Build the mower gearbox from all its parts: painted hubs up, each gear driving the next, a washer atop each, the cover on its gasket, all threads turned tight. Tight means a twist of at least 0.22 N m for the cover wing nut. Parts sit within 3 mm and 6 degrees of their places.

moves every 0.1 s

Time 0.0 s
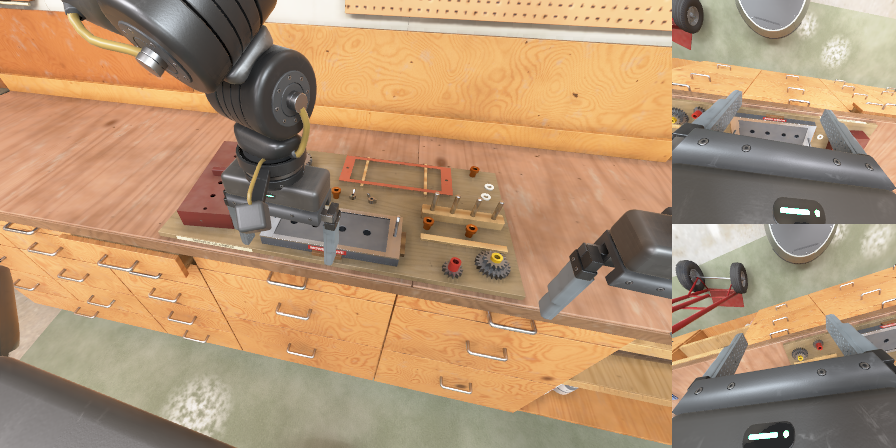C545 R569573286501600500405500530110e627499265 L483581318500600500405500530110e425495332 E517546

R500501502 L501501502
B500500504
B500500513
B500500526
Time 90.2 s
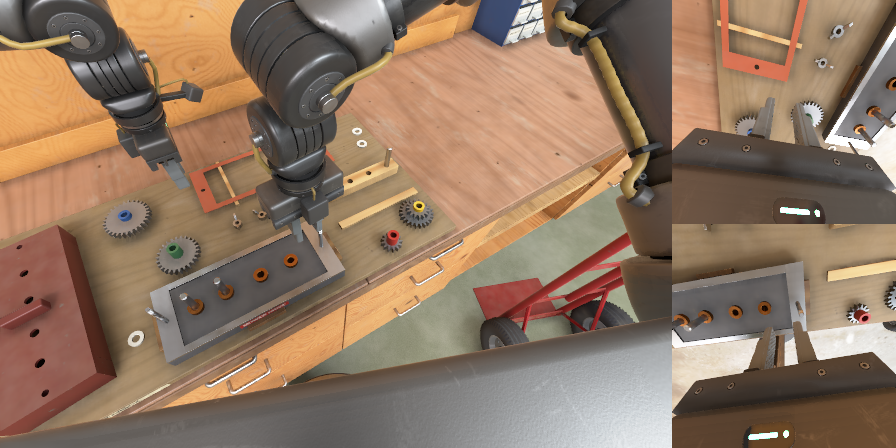C556 R490608319500600500583500556026e544512334 L429608348500600500549500413026e388520306 E491557

R556501522e556495505 L553502510
R556501523e558495502 L557502510
R556501522e558497499 L559502510
R555501522e558500496 L559502510e554496515
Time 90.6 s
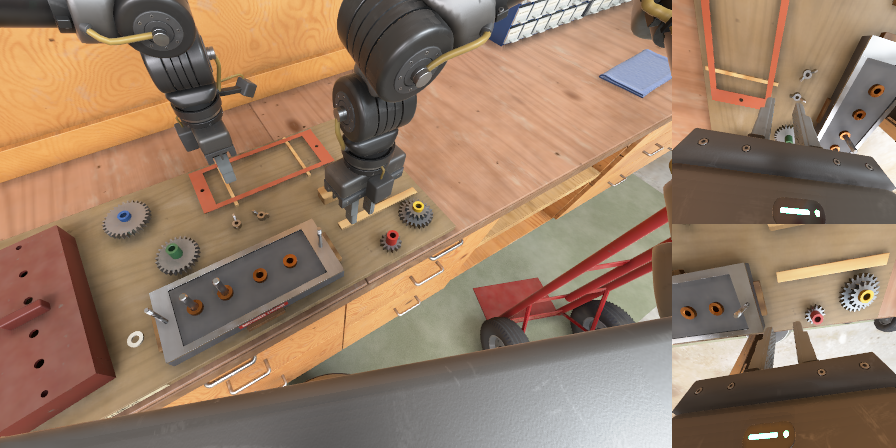C556 R512608327500600500583501556026e567512335 L450609351500600500549500413026e406521314 E491557

R555501522e558501492 L559502511e558493512
R556501523e557501489 L558502511e558496508
R556501522 L558502510
R555501522 L558502510
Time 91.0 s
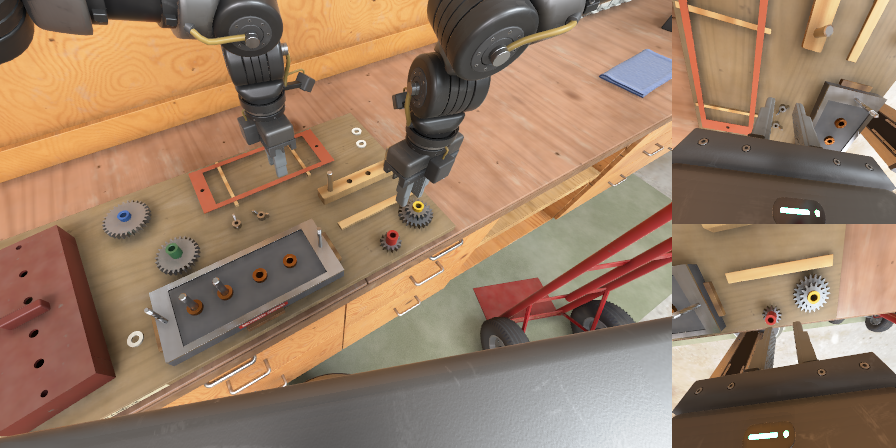C556 R534608336500600500583501556026e590513331 L474609356500600500549500413026e429520318 E491557

R551501521 L554503510
R546501519 L548504509
R534501514 L532506506
R522500509 L516507503
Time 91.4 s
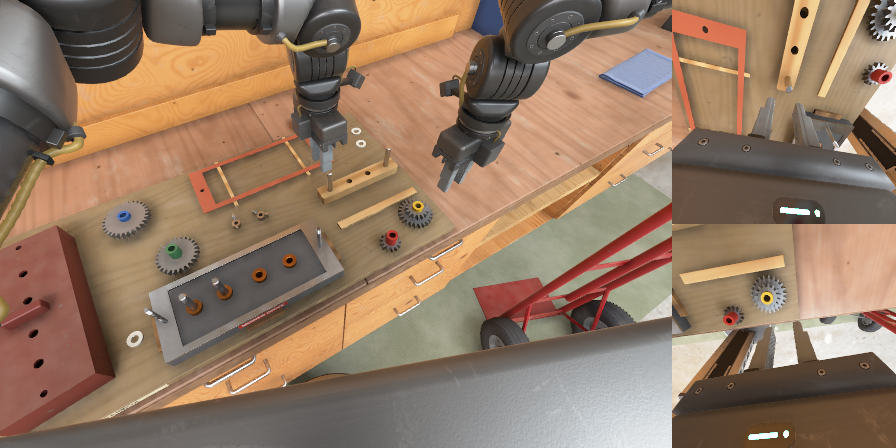C556 R553608344499600499583501556026e606516325 L493610359500600500549500413026e449524318 E491557

R509500504 L505507501
L501505500
L500503500
R500501500
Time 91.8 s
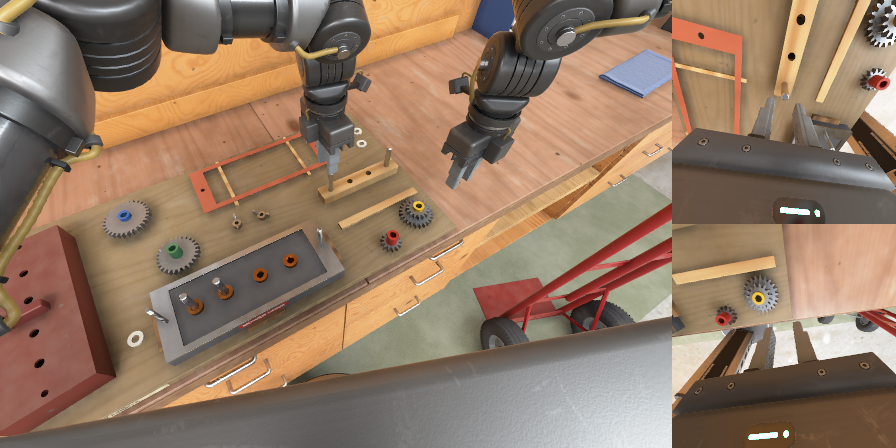C556 R556607345500600500583500556026e609517324 L495612359500600500549500413026e452526318 E491557

Re498495499
hold
R499501500
hold
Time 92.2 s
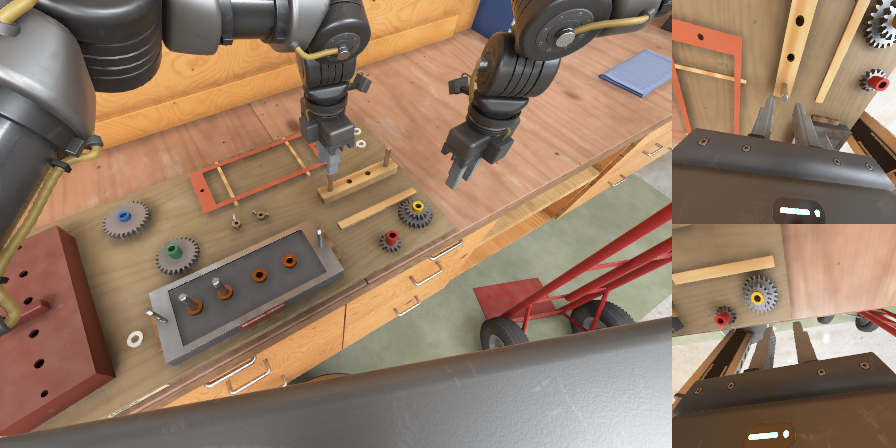C556 R556608345500600500583500556026e608516324 L495612359500600500549500413026e451526318 E491557

hold
hold
L501506501
L502513501
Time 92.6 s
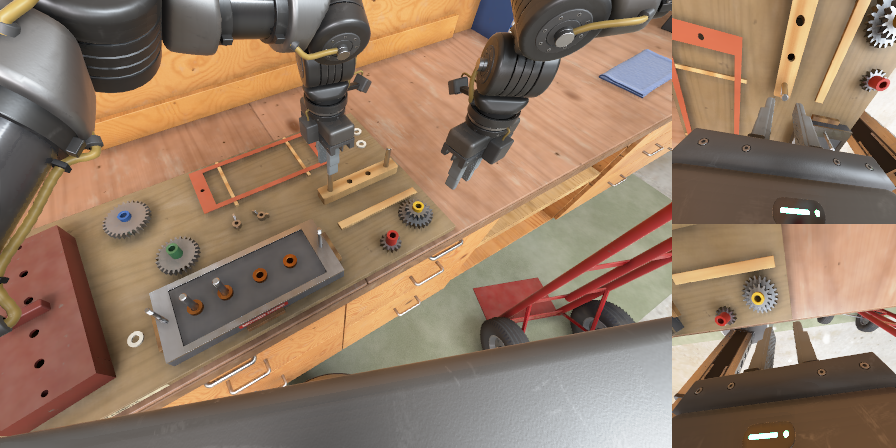C556 R556608345500600500583500556026e608516324 L495613360500600500549500413026e451526318 E491557

L502519501
L501522501
L500521500
L500516500
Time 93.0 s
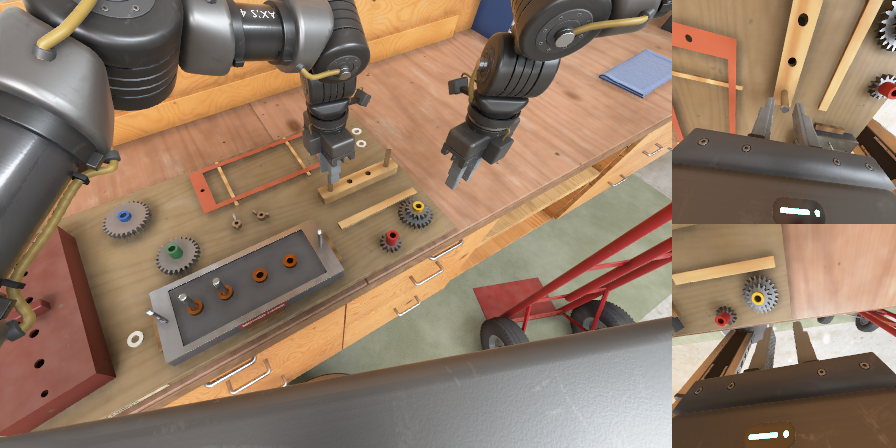C556 R556608345500600500583500556026e608516324 L496620360500600500549500413026e453532319 E491557

L500509500
L500504500
hold
L500501499500500500474
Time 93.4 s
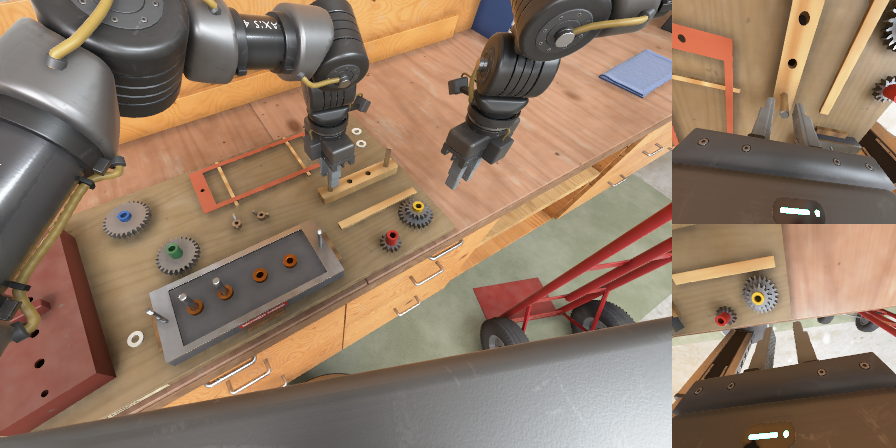C556 R556608345500600500583500556026e608516324 L496623360500600500549500413026e453533319 E491557

hold
hold
hold
hold
hold
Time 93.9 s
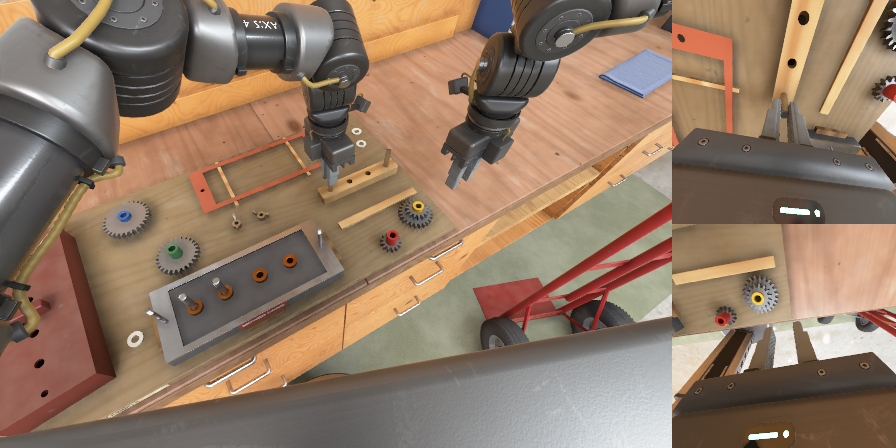C556 R556608345500600500583500556026e608516324 L496623360500600500549500413011e453533319 E491557

L499494500
R499501501 L499485500
R496501504 L499471498
R491501509 L497464492
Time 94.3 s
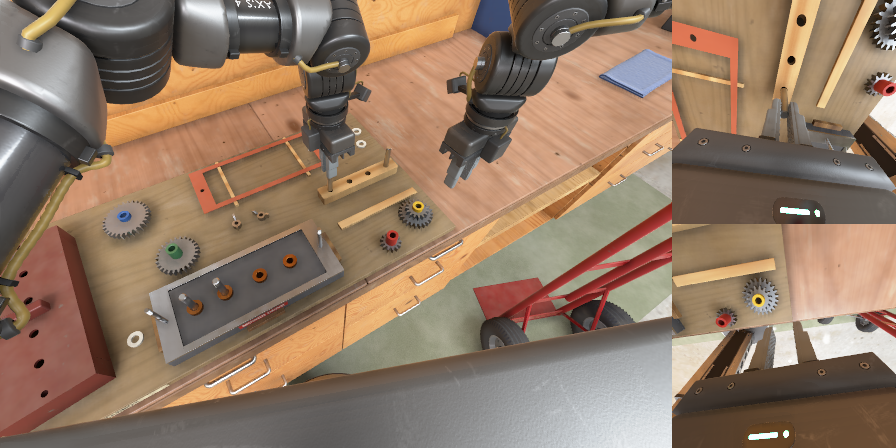C556 R555608346500600500583500556026e607516324 L495615359500600500549500413011e452529319 E491557

R484502518 L490472475
R476502527 L482488458
R469503535 L477498447
R465502540 L475501446
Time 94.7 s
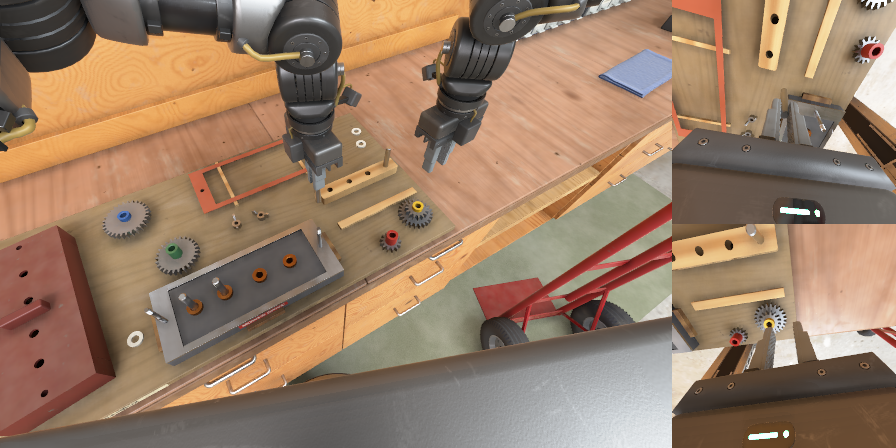C556 R545609358500600499583500556026e597517330 L489609343500600501549501413011e438521318 E491557

R465503541 L476502445
R466503540501500500500e453501514 L478502445e468493496
R469504537e455502511 L480502447
R473504532 L482503453
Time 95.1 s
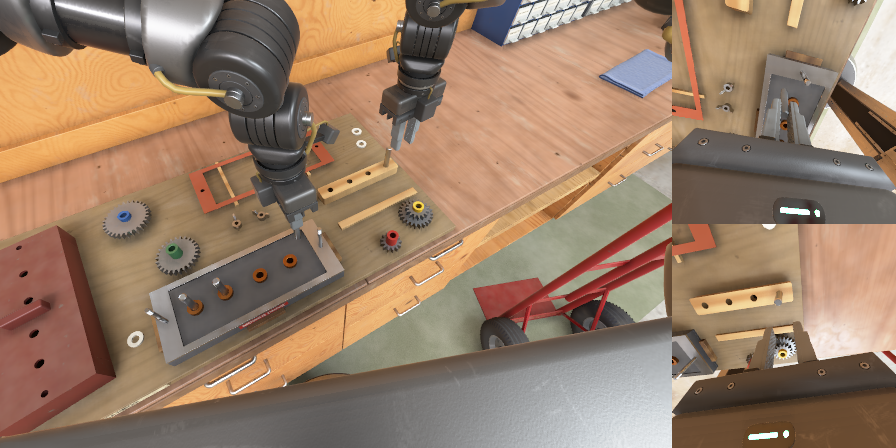C556 R532609374500600499583500556026e579518336 L480609322500600501549500413011e424519317 E491557

R482508522 L487506468
R491509512 L493508483
R498508504 L498508493
L501506497
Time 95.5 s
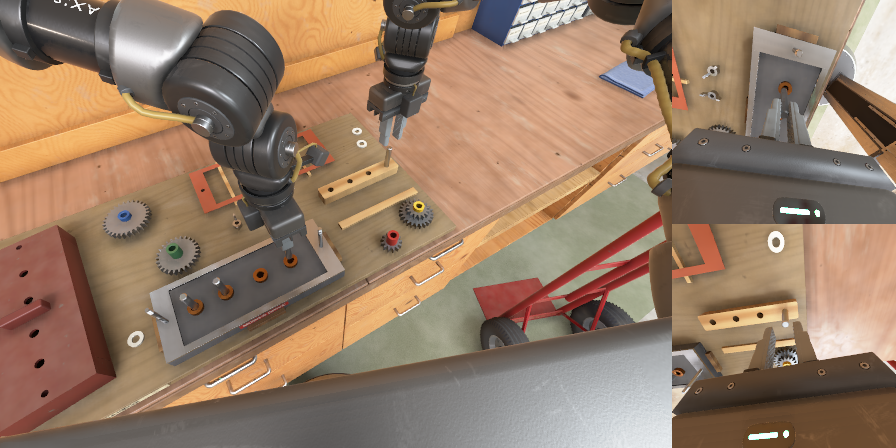C556 R528612378500600500583500556026e571521338 L477612315500600500549500413011e420520317 E491557

hold
hold
hold
L499501500
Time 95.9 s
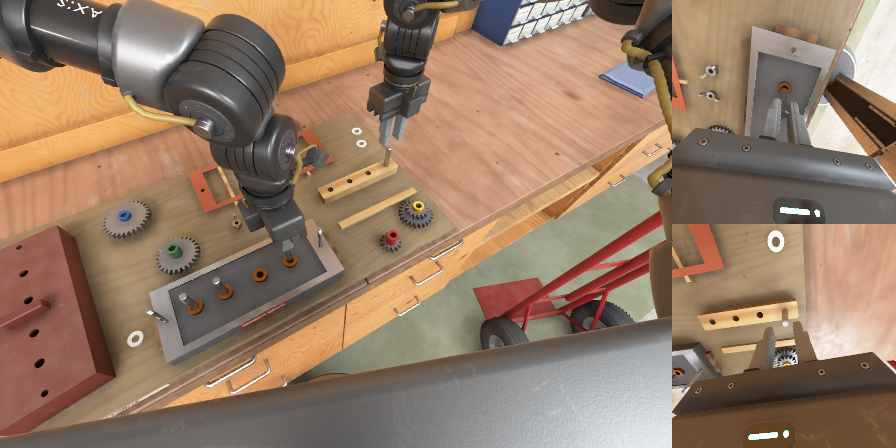C556 R528612378500600500583500556026e571521338 L477612315500600500549500413011e421521318 E491557

hold
hold
R500501500
hold
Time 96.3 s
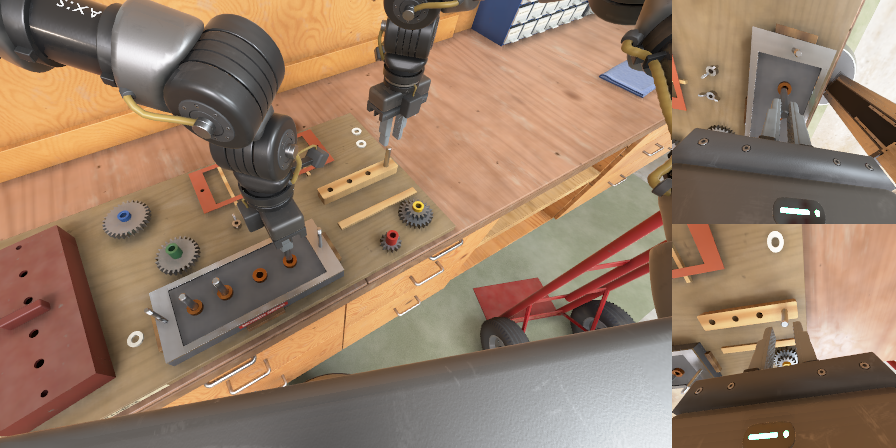C556 R528612378500600500583500556026e571521338 L477612315500600500549500413011e420521317 E491557

hold
hold
L501502499
L501504499
L501504499
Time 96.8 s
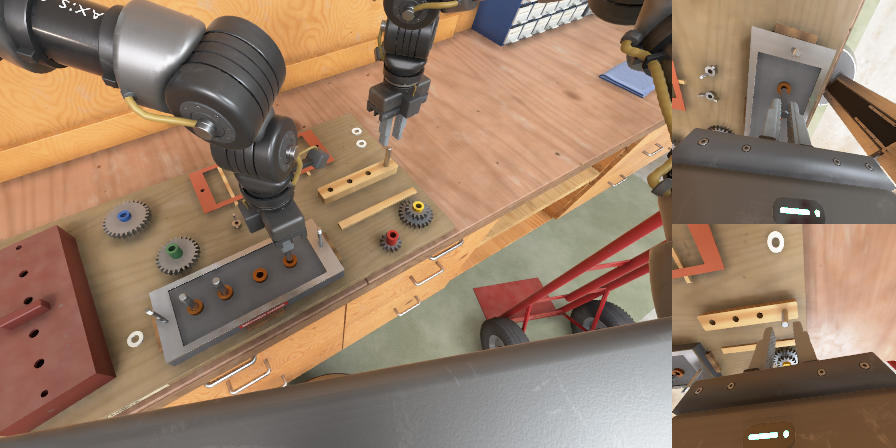C556 R528612378500600500583500556026e571521338 L477612315500600500549500413011e421521318 E491557

L501505499
L500506500
L500507500
L500506500
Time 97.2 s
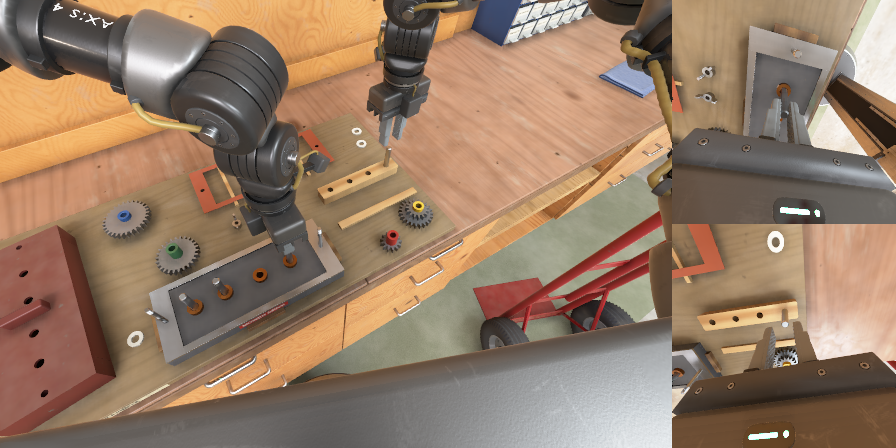C556 R528612378500600500583500556026e571521338 L477614315500600500549500413011e421523318 E491557

L500506500
L500507499
L500507499
L500507500
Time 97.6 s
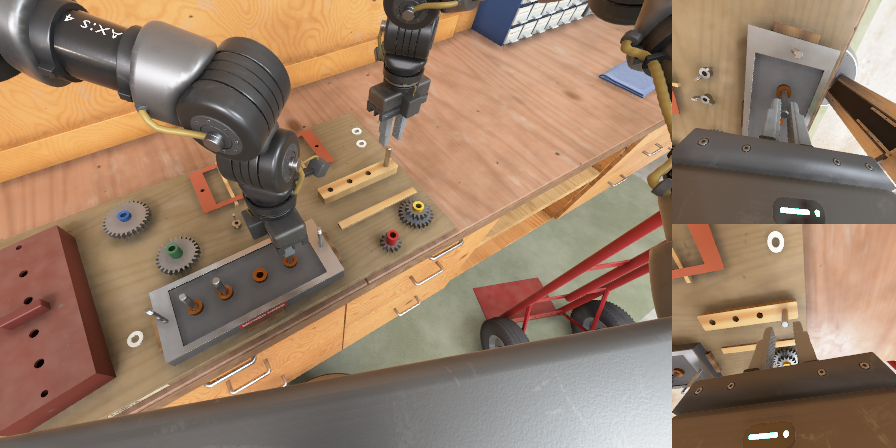C556 R528612378500600500583500556026e571521338 L477617315500600500549500413011e422525319 E491557

L500507500
L500507500
L500507500
L500507500
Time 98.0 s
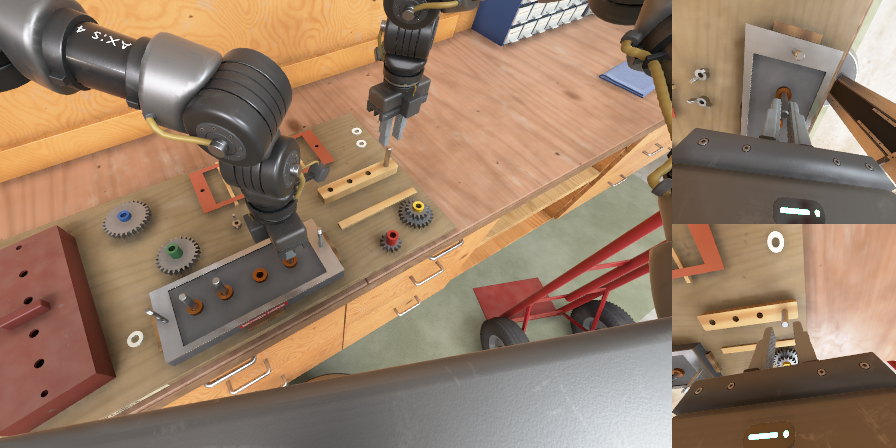C556 R528612378500600500583500556026e571521338 L477619315500600500549500413011e422527319 E491557

L500507500
L500507499
L500505499
hold
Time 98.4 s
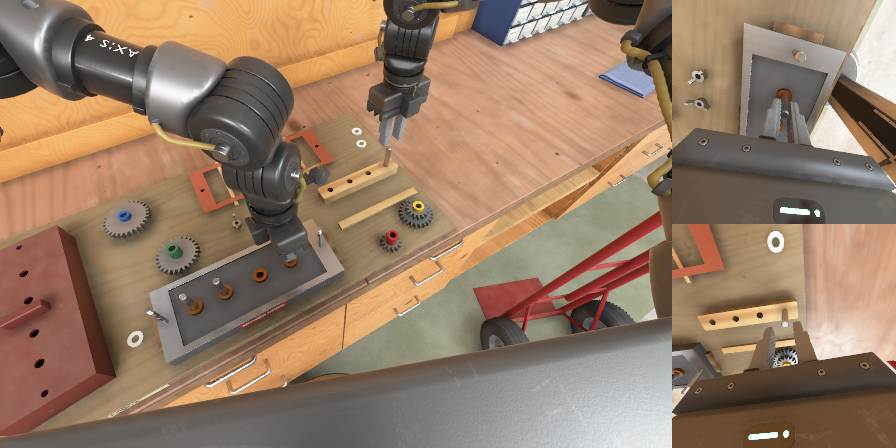C556 R528612378500600500583500556026e571521339 L477621315500600500549500413011e422528320 E491557

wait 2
L500505500
L500506500
L500508499
L500509499
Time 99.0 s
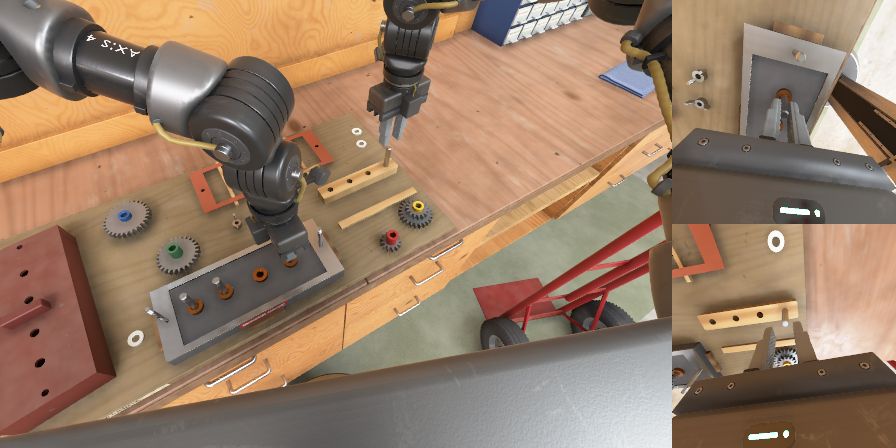C556 R528612378500600500583500556026e571521339 L477621315500600500549500413011e422528320 E491557

L500510499
hold
hold
hold
R501507501 L500504499
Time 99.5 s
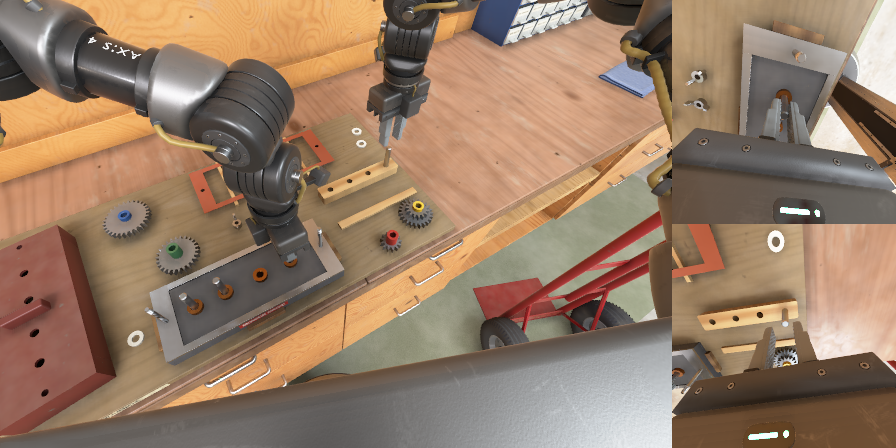C556 R528612378500600500583500556026e571521339 L477622315500600501549500413011e422529320 E491557

R502513501 L500501499
R502519501
R501521500
R500520500
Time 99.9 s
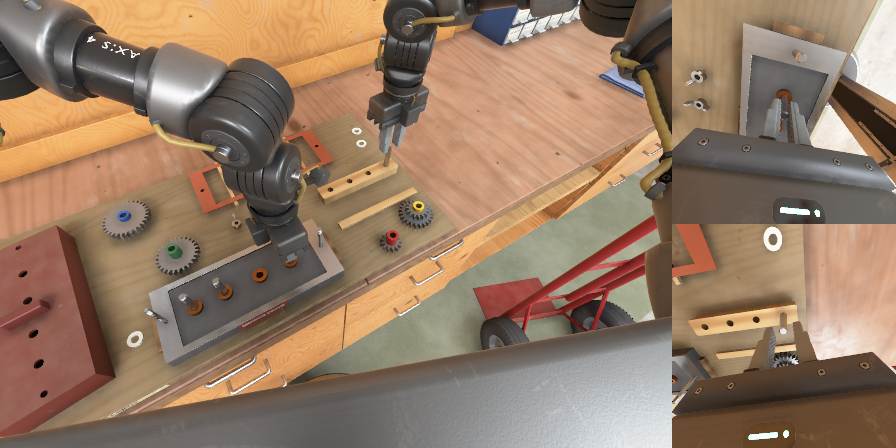C556 R529618378500600500583500556026e571525339 L477621315500600500549500413011e422529320 E491557

R500517499
R500510500
hold
hold
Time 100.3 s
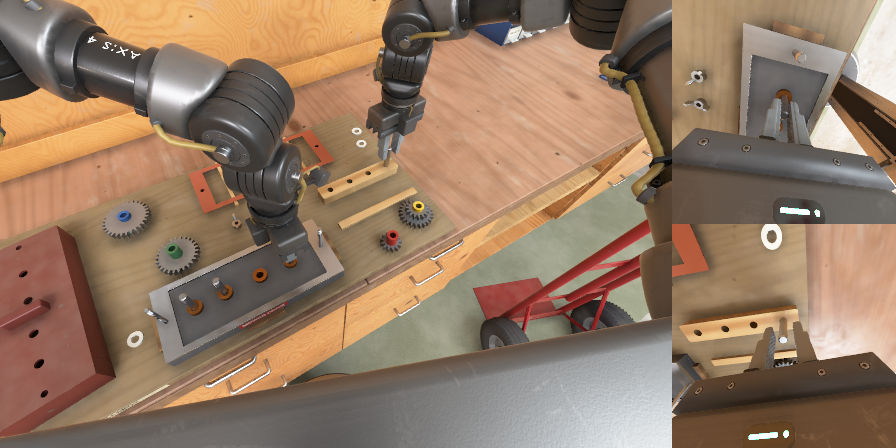C556 R529622378500600500583500556026e571528340 L477621315500600500549500413011e422529320 E491557

R500501499500500500474 L500501499500500500515
hold
hold
hold
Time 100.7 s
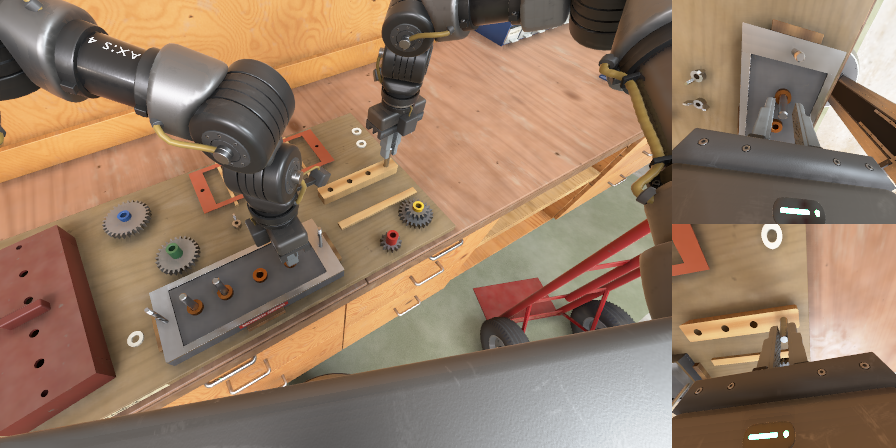C556 R529622378500600500583500556011e571528340 L477621315500600500549500413026e422529320 E491557

hold
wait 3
R500495500 L500494500
R500486500 L499486500
R499472499 L498474500
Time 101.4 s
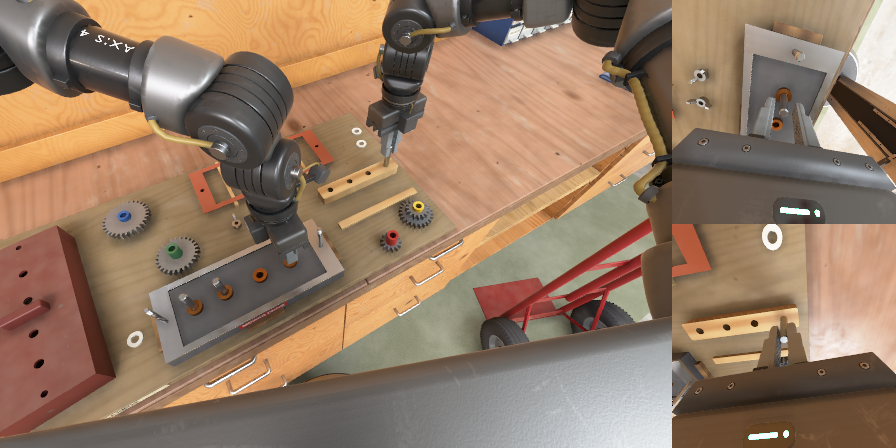C556 R529620378500600500583500556011e571527340 L477619315500600500549500413026e422526319 E491557

R496462495 L494467501500500500509
R484466482 L476474505e474474487
R471477468 L457487510e458484485
R463485460 L445497514e452483480
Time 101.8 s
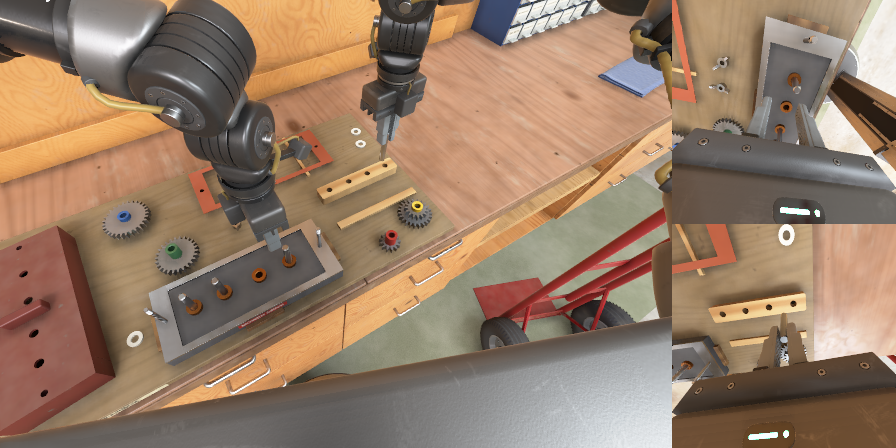C556 R523607372500600500583500556011e569518338 L468609317500600500549500413035e411518315 E491557

R461488459 L442500515e452486478
R461489458 L443500515e452492477
R463489457e477486495 L445500513e453500478
R464489457e475486494 L445500513e456502476
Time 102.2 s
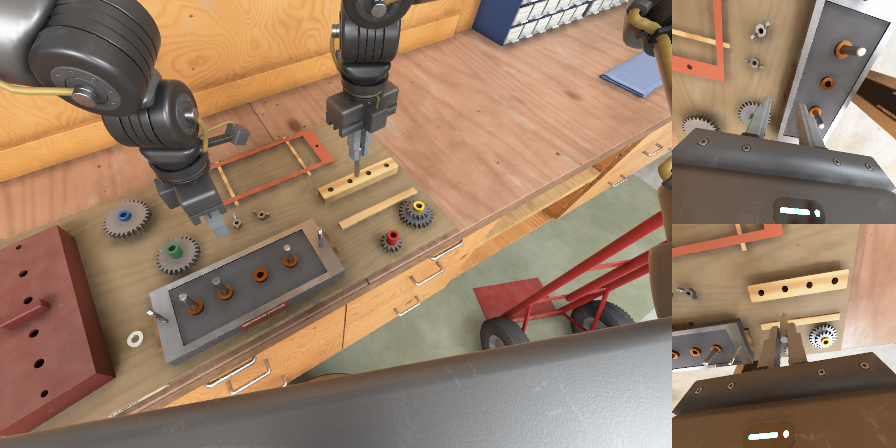C556 R508602355500600500583500556011e563514336 L446608323501600500549500413035e392515306 E491557

R463489458 L444500514e459501475
R462491458 L444501514e463502475
R461492458 L444501514e468502476
R462494458 L448501513
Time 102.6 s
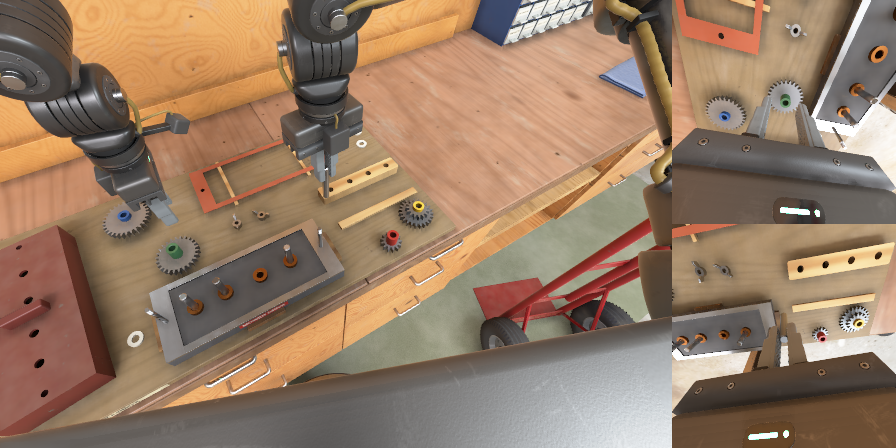C556 R492598338500600500583500556011e551510334 L424608329501600500549500413035e377517296 E491557

R463495458 L454500512
R463498458 L467500509
R462503458 L479500505
R463510459 L490501503
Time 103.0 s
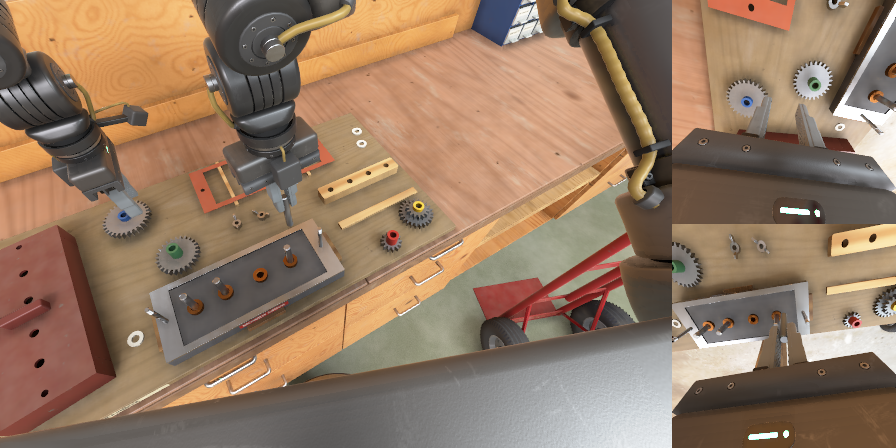C556 R477597321500600500583500556011e535509330 L409608333501600500549500413035e369519291 E491557

R466517461
R473527469 L500501500
R481534478
R490530489
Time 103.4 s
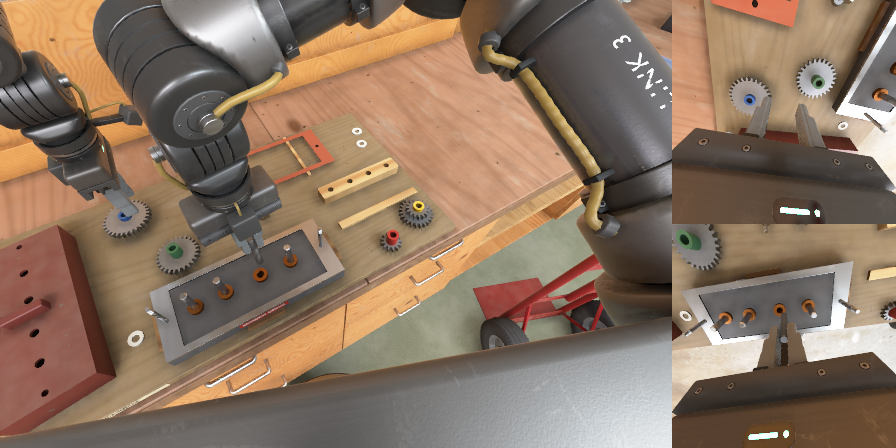C556 R465606309501600500583500556011e520516327 L408608333500600500549500413035e369519290 E491557

R497519496
R500511500
R501506500
hold
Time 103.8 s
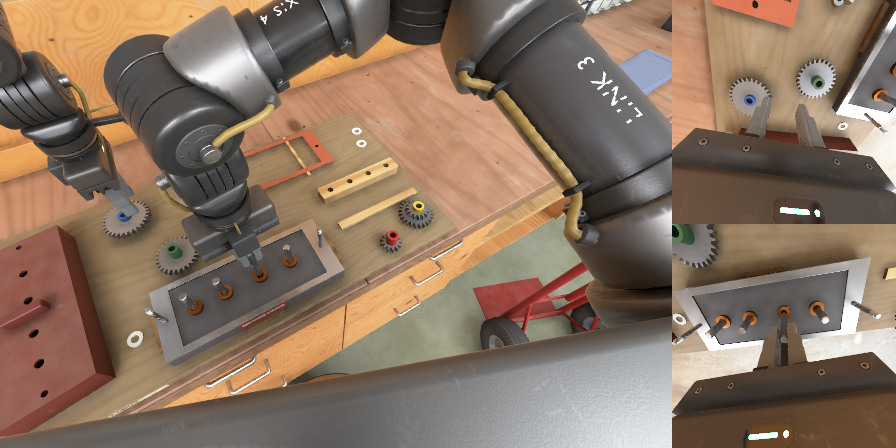C556 R464612307500600500583500556011e518520327 L408608333500600500549500413035e369519290 E491557

hold
R500501500
hold
hold
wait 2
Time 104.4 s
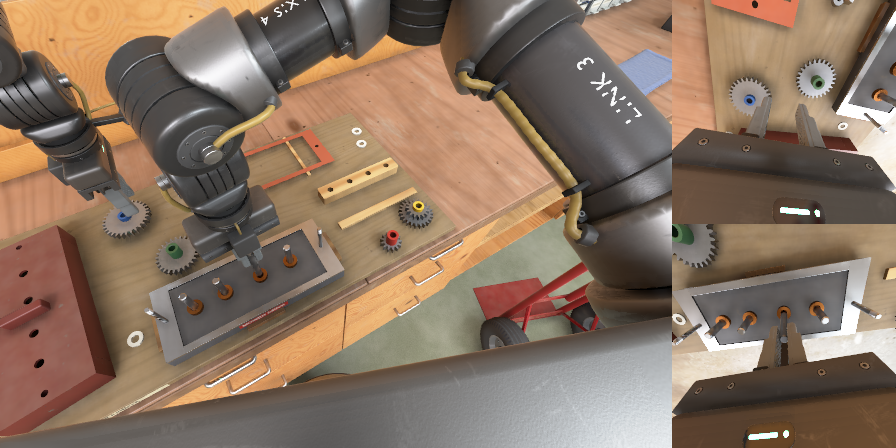C556 R464612308500600500583500556011e518520327 L408608333500600500549500413035e369519290 E491557

R500503500
R500505500
R500507500
R500507500
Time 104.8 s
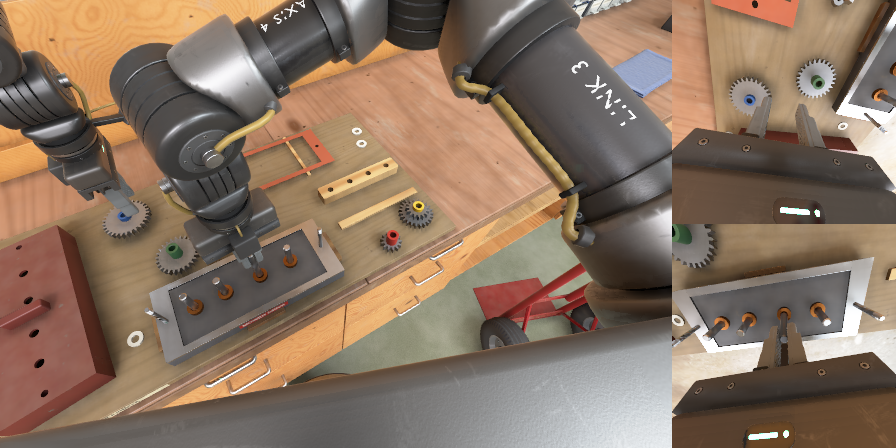C556 R464614308500600500583500556011e517521327 L408608333500600500549500413035e369519290 E491557

R500507500
R500506500
R500506500e499498499
R500507500
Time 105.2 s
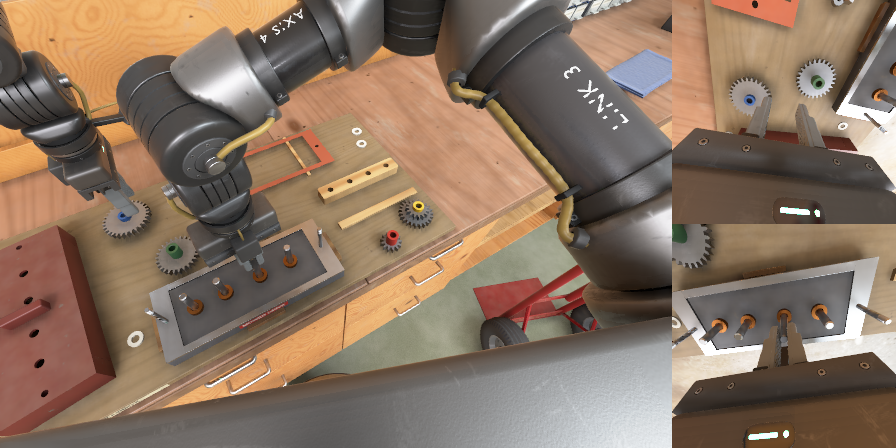C556 R464616308500600500583500556011e517523327 L408608333500600500549500413035e369519290 E491557

R501507500
R501507500
R500507500
R500507500
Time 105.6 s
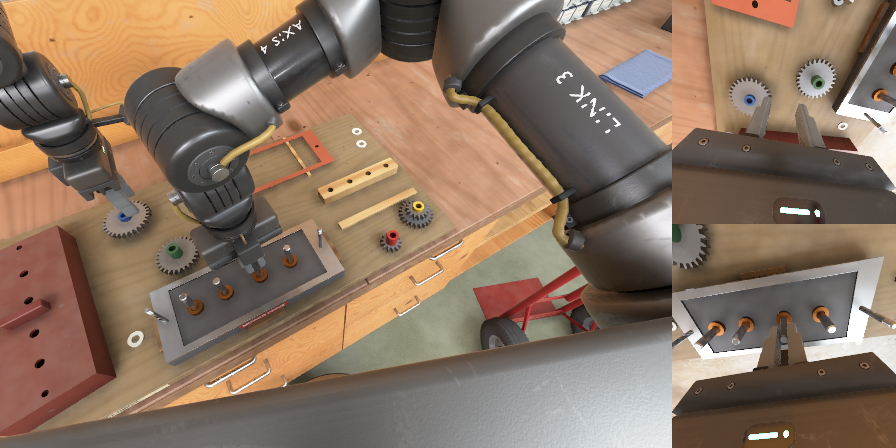C556 R464619308500600500583500556011e516524327 L408608333500600500549500413035e369519290 E491557

R500507499
R500506499
R500506500
R500506500
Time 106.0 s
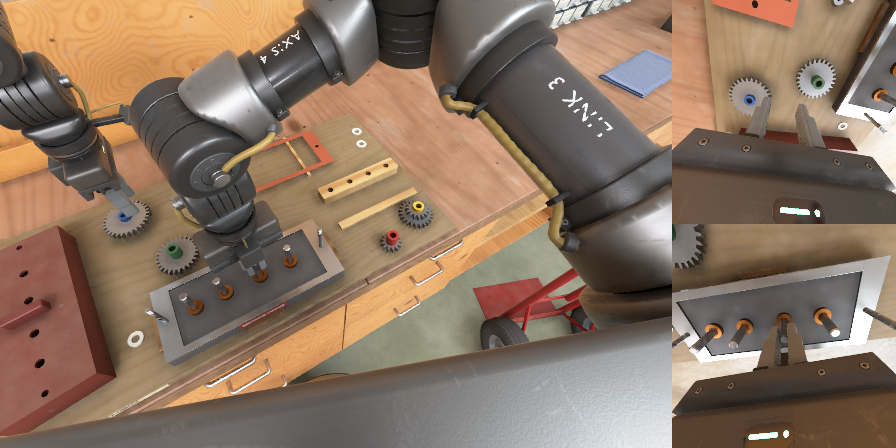C556 R464621308500600500583500556011e516526328 L408608333500600500549500413035e369519290 E491557

R501505500
hold
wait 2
R501502500
R501501500500500500515
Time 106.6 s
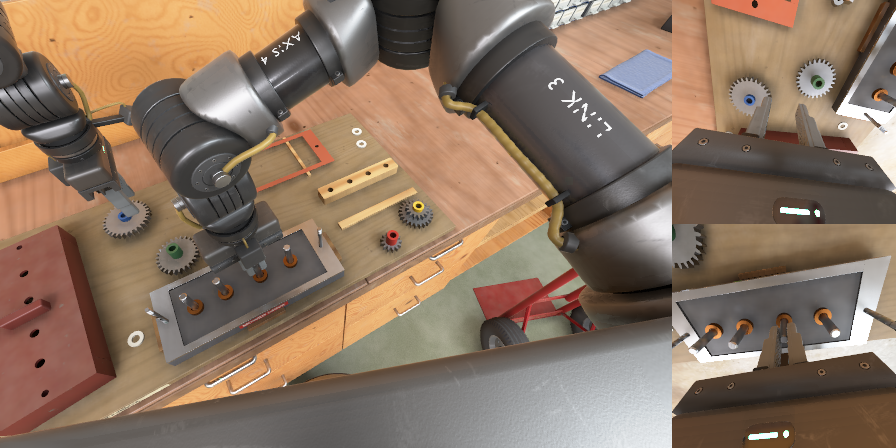C556 R464621308500600500583500556011e516526328 L408608333500600500549500413035e369519290 E491557

hold
hold
hold
R500499500
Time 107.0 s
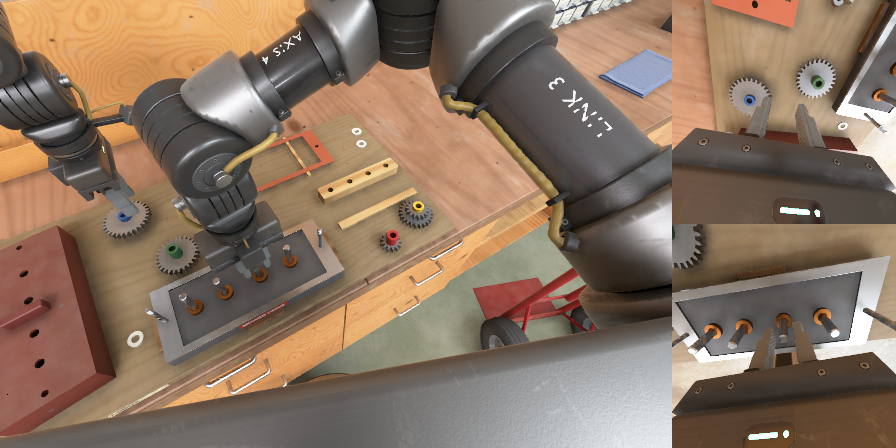C556 R464621308500600500583500556026e516526328 L408608333500600500549500413035e369519290 E491557

R500494500
R500486500500500500509
R504474501 L504504497
R510467503 L509508492
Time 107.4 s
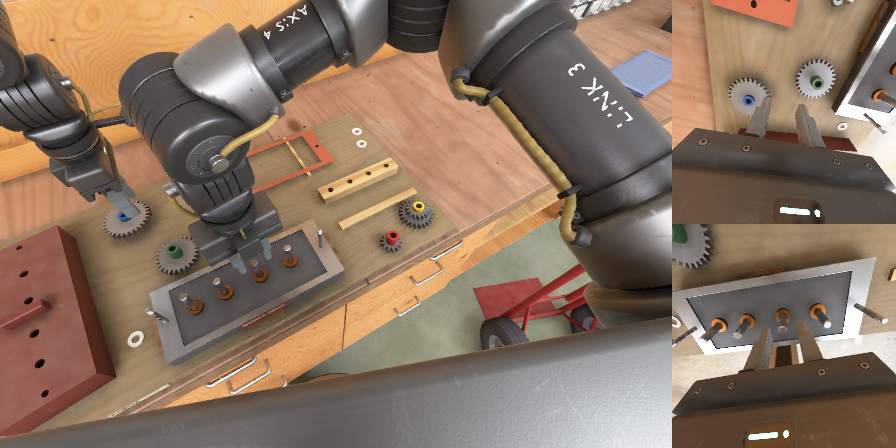C556 R465613308500600500583500556035e518522327 L409609332500600500549500413035e369519290 E491557

R528475509 L516515485
R546490514 L522520480
R556499518 L526524478
R557501519e555493515 L525524480
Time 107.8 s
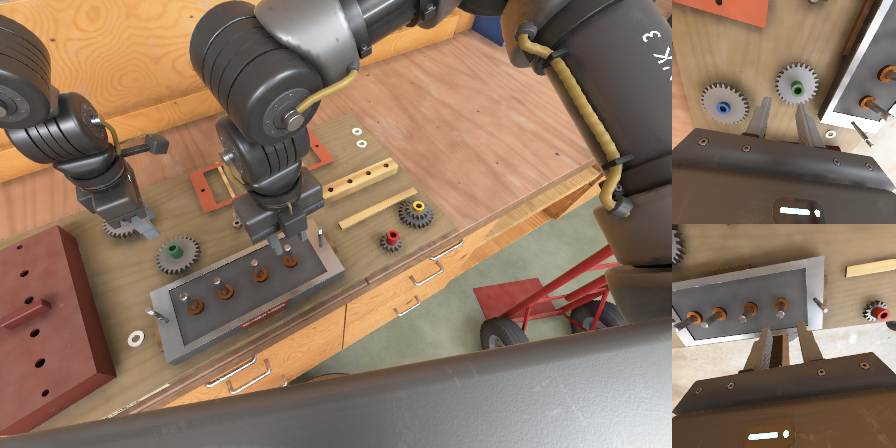C556 R483608314500600500583500556035e533517333 L417616324500600500549500413035e370523293 E491557

R557501519e556493511 L517520485
R555500518e557494508 L507514492
R555500517e559496506 L502508497
R556500518e560497502 L501506498
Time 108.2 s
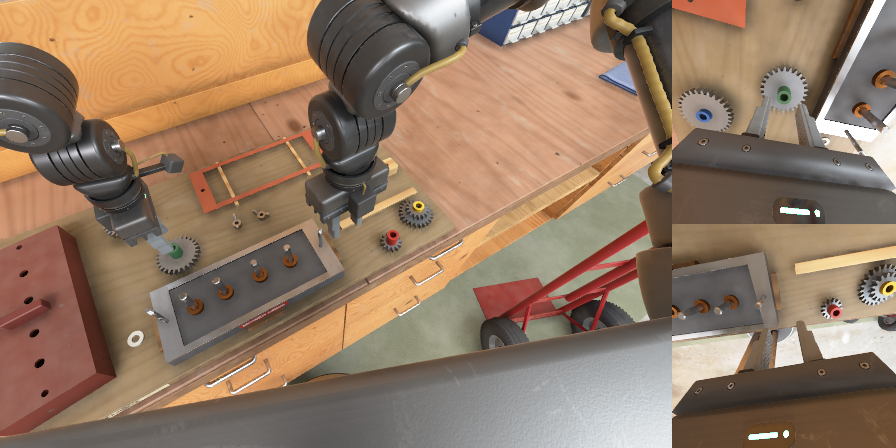C556 R506608321500600500583500556035e557516337 L420621321500600500549500413035e372526296 E491557

R557501518
R556501518
R552500517
R547500515
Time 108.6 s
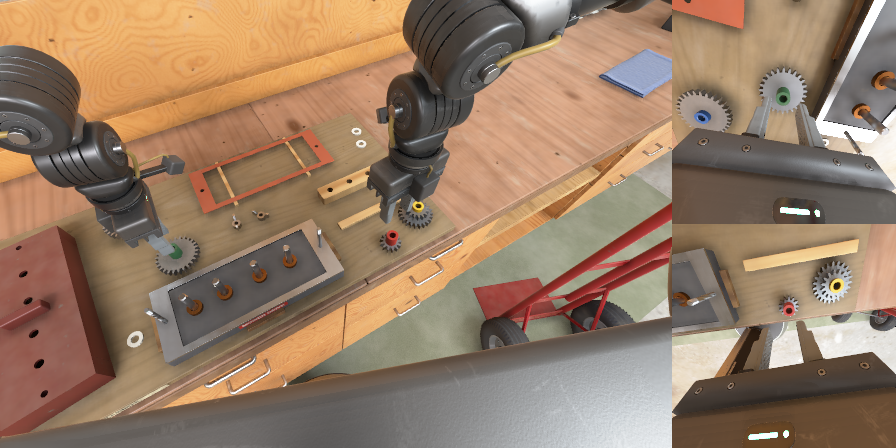C556 R527608328499600500583500556035e581517335 L420622321500600500549500413035e371527296 E491557

R535500511 L499501500
R522501507
R510501504
hold
